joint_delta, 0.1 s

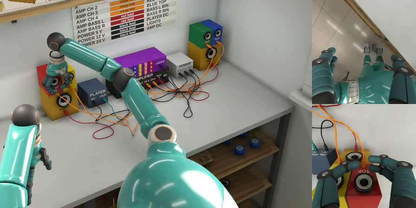R joints 129 77 -65 58 89 -112 -43, 605 -433 169, 9 -4 -99, 59 81 2, 18, tips 0 -18 129, 12 17 131, -12 17 131. L joints 157 74 -73 105 -46 113 -14, 373 167 258, 0 0 -100, 0 -100 0, 126, tips 0 75 145, 12 -74 147, -12 -74 147. Torso joints 322. Base. Camera -233 1057 1231, 22 -80 -56, -96 -28 2

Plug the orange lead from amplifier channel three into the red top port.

R536556461660559506614507t500494500i500507500m500506500 L499501500500500499499500 B500500500
